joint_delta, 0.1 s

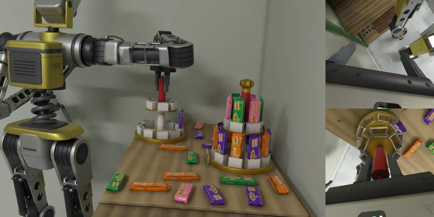R joints 85 99 -72 133 -81 99 60, 268 -373 1074, 0 0 -100, -43 -90 0, 36. L joints -25 7 1 134 48 -105 71, 211 112 862, -5 -62 -78, -82 47 -32, 110. Torso joints 472. Base. Camera -1111 -849 1292, 93 32 -20, 33 -94 4

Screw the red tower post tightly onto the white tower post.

R489501510501500498210500
